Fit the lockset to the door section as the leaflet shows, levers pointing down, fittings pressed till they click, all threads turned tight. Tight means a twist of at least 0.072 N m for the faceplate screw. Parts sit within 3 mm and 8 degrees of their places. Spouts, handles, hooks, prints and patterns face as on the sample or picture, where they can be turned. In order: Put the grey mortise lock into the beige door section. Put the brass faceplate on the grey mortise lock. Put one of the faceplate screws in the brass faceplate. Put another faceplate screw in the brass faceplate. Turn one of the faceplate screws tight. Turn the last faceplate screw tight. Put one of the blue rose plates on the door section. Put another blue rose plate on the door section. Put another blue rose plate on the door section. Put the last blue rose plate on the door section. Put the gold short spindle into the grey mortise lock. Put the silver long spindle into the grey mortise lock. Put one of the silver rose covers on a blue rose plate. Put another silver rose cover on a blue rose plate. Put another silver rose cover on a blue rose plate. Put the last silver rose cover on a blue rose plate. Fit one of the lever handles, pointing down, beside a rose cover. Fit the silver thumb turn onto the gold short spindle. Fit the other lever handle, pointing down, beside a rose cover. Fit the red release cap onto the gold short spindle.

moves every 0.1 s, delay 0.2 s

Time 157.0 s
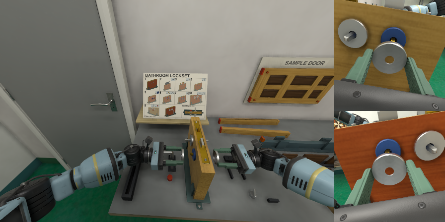C535 R553613328400500503503491600054e629584258 L518613328600500496496509400055e403599283 E502535

R491495500500501500500 L509494499501501500500
R484490501501501500500 L518490497501503499500e511494510
R484490500 L519490496e511494510
R486493500 L515492498e508497507
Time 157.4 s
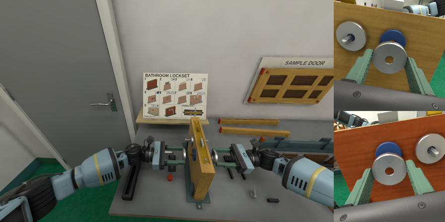C535 R550611327400500504504491600054e629584258 L521612327600500495495510401055e404599283 E502535

R488497500 L512497499
R488498500 L511498500
R490499501 L510500500
R491500501 L510500500
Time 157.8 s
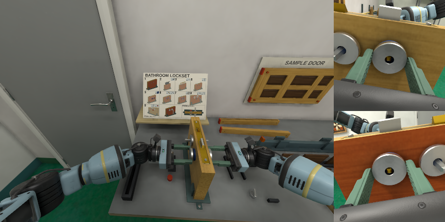C535 R543608328400500504504490599054e628584259 L528609326600499494494510401055e409598287 E502535

R493500500 L506500500
hold
R495499499
hold
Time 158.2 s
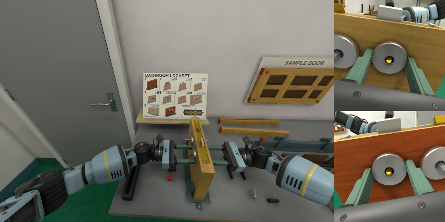C535 R542609328400500505505490599054e627584260 L530609326600499494494510401055e410598287 E502535

hold
R490499500 L509500500
R484499500 L514500500
R482499500 L516500500
R480499500 L519500500
hold
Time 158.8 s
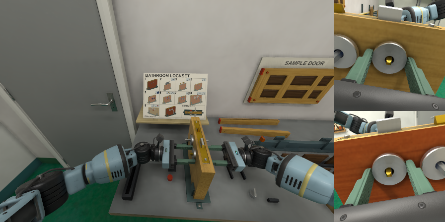C535 R542609328400501505505490599054e627584260 L530609327600499494494510401055e411598288 E502535

hold
R500501502500500500500 L500501502500500500500
hold
hold
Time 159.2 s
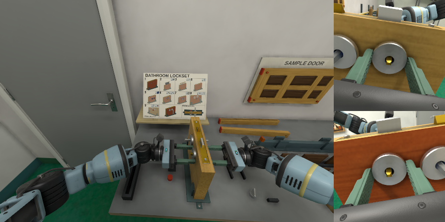C535 R541609328400501505505490599054e627584260 L530609327600499493493509401055e411598288 E502535

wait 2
R502500502500500500500 L498501502
R504500501 L496501503500499501500
R504500501500499501500
hold
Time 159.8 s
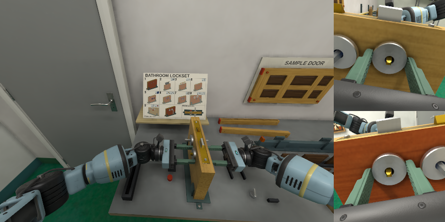C535 R541609328400501505505490599054e627584260 L530609327600499493493509401055e411598287 E502535

hold
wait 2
R504500501500499500520 L496501503500499500520
hold
hold
